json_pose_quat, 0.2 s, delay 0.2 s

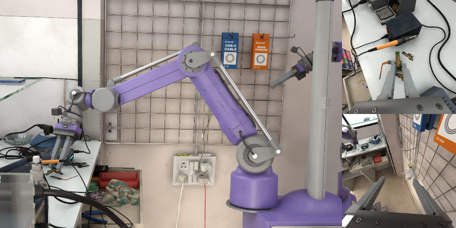R 457 -32 378, 15 80 -59, 93 -32 -20, 80. L 10 800 156, -52 24 -82, 43 90 -1, 17. Camera -1303 550 585, 98 -8 -19, -8 -100 4
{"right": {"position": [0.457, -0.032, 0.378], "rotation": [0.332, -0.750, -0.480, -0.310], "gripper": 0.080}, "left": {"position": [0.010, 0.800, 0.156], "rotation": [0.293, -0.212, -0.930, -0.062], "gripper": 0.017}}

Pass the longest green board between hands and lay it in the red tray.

{"right": {"position": [0.423, 0.072, 0.356], "rotation": [0.262, -0.679, -0.629, -0.272]}, "left": {"position": [0.040, 0.782, 0.198], "rotation": [0.283, -0.221, -0.930, -0.079], "gripper": 0.010}}
